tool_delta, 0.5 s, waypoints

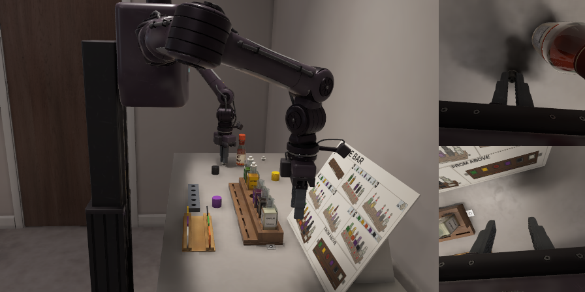R 188 374 813, 0 100 0, -7 0 -100, 50. L 35 536 1656, 0 100 0, 56 0 -83, 10. Base. Camera 1432, 1 27 96, 100 -3 0

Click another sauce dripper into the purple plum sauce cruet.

R500500500500500500500 L449560452500501501490 B500500500
